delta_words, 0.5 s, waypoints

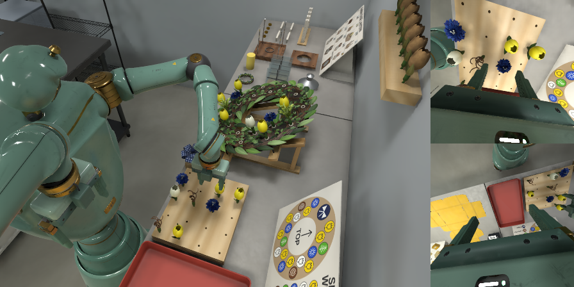R -273 538 285, 0 100 0, 35 0 94, 110. L -23 823 554, 1 100 0, 94 -1 -33, 60. Base. Camera 971, -1 75 67, 100 1 0

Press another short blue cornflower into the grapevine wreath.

R right 0 L down 66 near 32 tipaway 0 B500500500
